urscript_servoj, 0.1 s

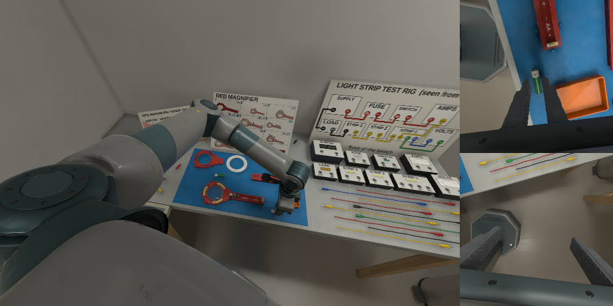R joints -15 124 15 121 -62 72 -145, 449 -426 430, 0 0 -100, 0 -100 0, 128. L joints 68 21 -103 107 -117 77 19, 474 36 38, 0 0 -100, 95 31 0, 22. Torso joints 897. Base. Head 33 50. Camera 120 41 755, 54 35 -77, 55 -84 0
servoj([-0.2558, 2.1630, 0.2654, 2.1094, -1.0828, 1.2584, -2.5250]) # right
rq_move(0) # right
servoj([1.1862, 0.3653, -1.7990, 1.8628, -2.0337, 1.3422, 0.3375]) # left
rq_move(211) # left
set_torso([0.897])
set_base([0.000, 0.000, 0.0000])
set_head([0.5803, 0.8718])

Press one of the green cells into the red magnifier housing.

servoj([-0.2557, 2.1617, 0.2645, 2.1083, -1.0832, 1.2588, -2.5262]) # right
servoj([1.1862, 0.3664, -1.7987, 1.8639, -2.0345, 1.3405, 0.3360]) # left
set_base([0.000, 0.000, -0.0002])
set_head([0.5778, 0.8715])
